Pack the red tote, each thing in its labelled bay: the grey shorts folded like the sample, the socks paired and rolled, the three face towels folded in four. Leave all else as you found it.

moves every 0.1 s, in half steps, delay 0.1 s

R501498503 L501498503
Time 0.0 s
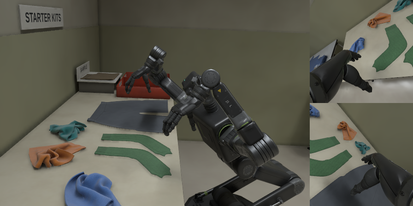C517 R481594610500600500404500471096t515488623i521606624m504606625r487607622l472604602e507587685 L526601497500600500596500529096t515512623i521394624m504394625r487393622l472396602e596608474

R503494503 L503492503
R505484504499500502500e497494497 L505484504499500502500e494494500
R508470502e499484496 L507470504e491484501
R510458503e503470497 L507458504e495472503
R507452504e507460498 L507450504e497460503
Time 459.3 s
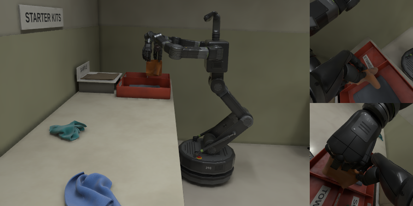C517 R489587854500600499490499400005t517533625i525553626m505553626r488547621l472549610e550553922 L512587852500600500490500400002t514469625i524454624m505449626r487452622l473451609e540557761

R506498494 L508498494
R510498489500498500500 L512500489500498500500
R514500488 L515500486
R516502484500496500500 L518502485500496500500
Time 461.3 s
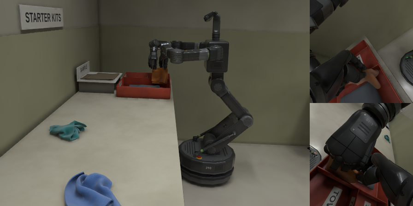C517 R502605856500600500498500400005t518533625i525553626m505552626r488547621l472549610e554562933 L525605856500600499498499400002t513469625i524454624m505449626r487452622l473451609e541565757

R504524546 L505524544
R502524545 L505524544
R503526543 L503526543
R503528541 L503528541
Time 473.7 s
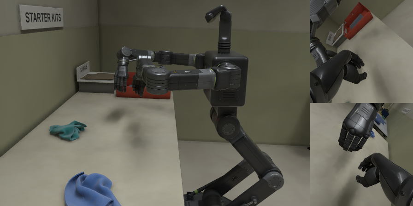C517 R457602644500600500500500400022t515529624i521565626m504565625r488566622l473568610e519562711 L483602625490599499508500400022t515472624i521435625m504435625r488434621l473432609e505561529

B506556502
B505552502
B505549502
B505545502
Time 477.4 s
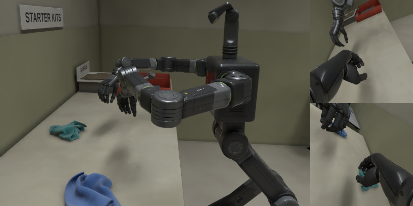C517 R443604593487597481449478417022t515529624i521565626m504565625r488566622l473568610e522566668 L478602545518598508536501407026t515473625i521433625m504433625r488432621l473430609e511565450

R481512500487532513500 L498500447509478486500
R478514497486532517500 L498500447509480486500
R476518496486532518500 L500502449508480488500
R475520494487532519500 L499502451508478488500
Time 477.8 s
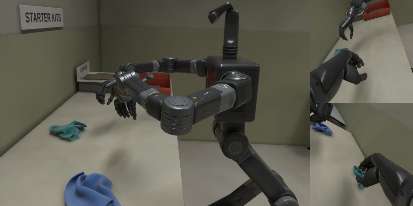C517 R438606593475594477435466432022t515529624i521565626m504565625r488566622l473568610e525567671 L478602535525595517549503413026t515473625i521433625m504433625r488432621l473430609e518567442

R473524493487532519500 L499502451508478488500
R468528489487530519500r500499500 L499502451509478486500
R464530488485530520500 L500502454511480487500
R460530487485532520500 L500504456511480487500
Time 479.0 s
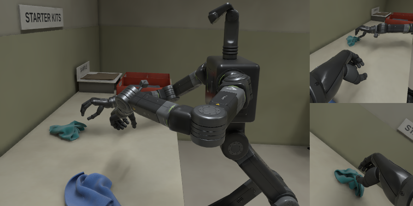C517 R414624587435574484428433482022t515528624i521565626m504565625r488565622l473568610e525608650 L477604514533584543578501438026t515473625i521433625m504433625r488432621l473430609e538569426

R478518495498510508500 L501500490503494497500
R488508498 L501498496501496498500
hold
R501498503502502501500
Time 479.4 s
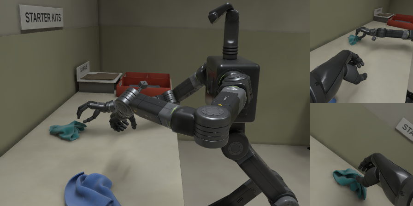C517 R410627586431571486430430487022t515528624i521565626m504565625r488565622l473568610e525614641 L477605512534582546581500441026t515473625i521433625m504433625r488432621l473430609e540569425

R501498503
hold
hold
L502498501
hold
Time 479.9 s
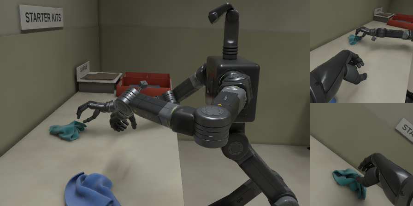C517 R410627586431571488430430487022t515528624i521565626m504565625r488565622l473568610e525614640 L477605512534582546581500441026t515473625i521433625m504433625r488432621l473430609e540569425

R503498505
hold
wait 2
R500498500
R496500499
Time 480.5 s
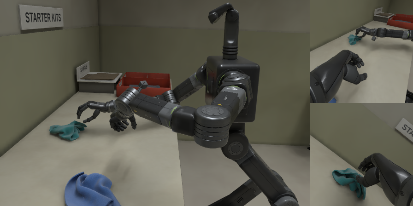C517 R410627587431571488430430487022t515528624i521565626m504565625r488565622l473568610e525614640 L477605512534582546581500441026t515473625i521433625m504433625r488432621l473430609e540569425

R494504498
R490508497
R489510494
R485512493
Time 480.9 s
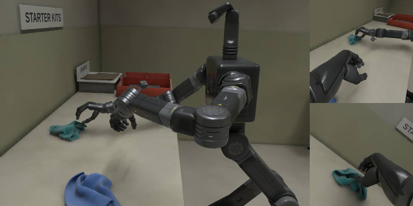C517 R408629586431571487430430487022t515528624i521565626m504565625r488565622l473568610e525614639 L477605512534582546581500441026t515473625i521433625m504433625r488432621l473430609e540569425

R485512493
R484512493
R481512494
R480510496
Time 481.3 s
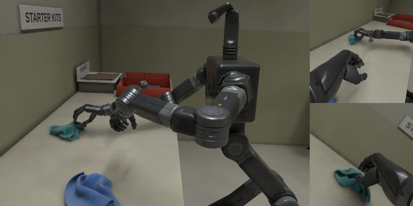C517 R405631584431571488430430487022t515528624i521565626m504565625r488565622l473568610e523615635 L477605512534582546581500441026t515473625i521433625m504433625r488432621l473430609e540569425

R480512496
R480512496
R480510496
R478506497
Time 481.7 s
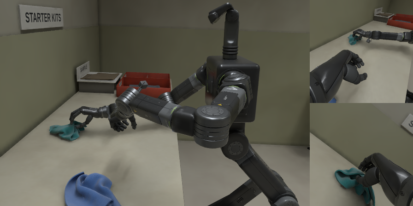C517 R401634583431571487430430487022t515528624i521565626m504565625r488565622l473568610e521615630 L477605512534582546581500441026t515473625i521433625m504433625r488432621l473430609e540569425

R477502499
R478500497
R481492500
R483486501
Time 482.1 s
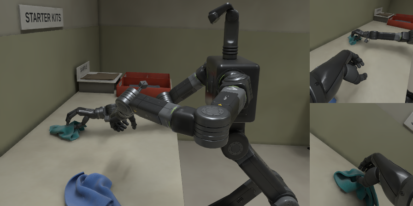C517 R396635582431571487430430487022t515528624i521565626m504565625r488565622l473568610e518613625 L477605512534582546581500441026t515473625i521433625m504433625r488432621l473430609e540569425

R486480504
R488480505r499502500
R488482505r499505501
R490484505m500508503r499507502
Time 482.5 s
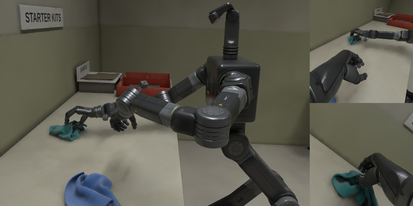C517 R394633582431571488430430487018t515528624i521565626m504558623r488559620l473568610e516611623 L477605512534582546581500441026t515473625i521433625m504433625r488432621l473430609e540569425

R490486505m499511504r499510503
Rm499513505
Rm499514505r498512503
Rm499515504r498513503
Rm499516504r498514503
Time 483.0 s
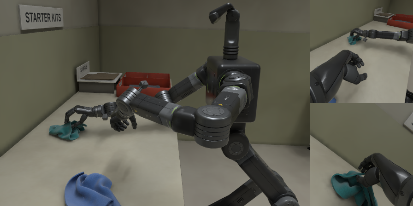C517 R394633582431571488430430487018t515529624i521565626m504558624r488560620l473568610e516611623 L477605512534582546581500441026t515473625i521433625m504433625r488432621l473430609e540569425

Rt500504501i500494500m500501503r499501502l500495500
Rm500499502r500499501
Rt500505500i500494500m500498501r500498501l500494500
Rt500506500i500494500m500497501r499498501l500494500
Rt500506500i500494500r499499502l500494500
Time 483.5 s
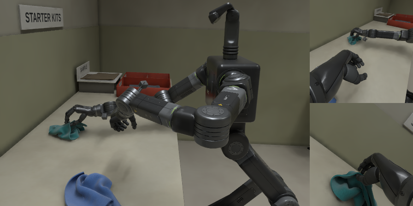C517 R393631582430571488431429487008t515533625i521558626m505553624r488554620l473562610e515610623 L477605512534582546581500441026t515473625i521433625m504433625r488432621l473430609e540569425

Rt500505500i500493500m499498502r499498501l500494499
R498500506t500506499i500493499m499497500r500498501l500494499
Rt500508499i500492498m500496500r500497501l500494500
Rt500506499i500496499m500499500r500497501l500495500
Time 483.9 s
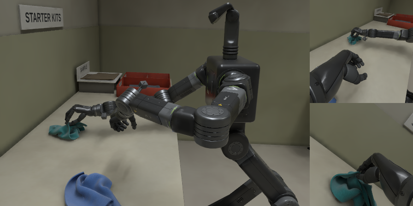C517 R393631582430571488431429487000t515535625i521552626m504549625r488550621l472554609e515610623 L477605512534582546581500441026t515473625i521433625m504433625r488432621l473430609e540569425

Rt501513496i499492498m500497499l500496500
Rt502522492i499488495m500494497
Rt502527489i498485494m501493496
hold
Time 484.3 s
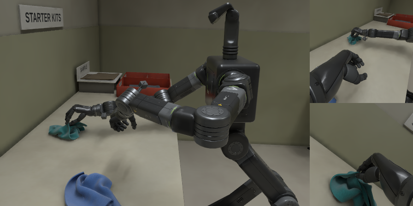C517 R393631582431571488430429487000t515537625i521551626m503549626r488547622l472549609e515609623 L477605512534582546581500441026t515473625i521433625m504433625r488432621l473430609e540569425

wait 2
R501496503
hold
R501494503
hold
